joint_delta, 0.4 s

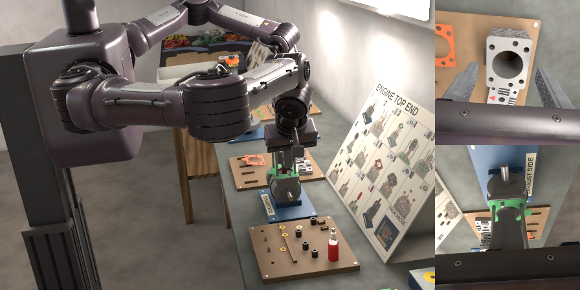R joints 95 43 -97 105 -60 15 65, 477 -50 135, 0 47 -88, -100 -2 0, 0. L joints 111 37 -129 82 -66 20 44, 558 273 89, 0 0 -100, 100 1 0, 72. Torso joints 752. Base. Camera 278 -1108 630, 3 93 -38, 99 -8 -11

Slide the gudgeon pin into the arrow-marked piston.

R509473488492513498520501 L499500500498500501499500 B500500500
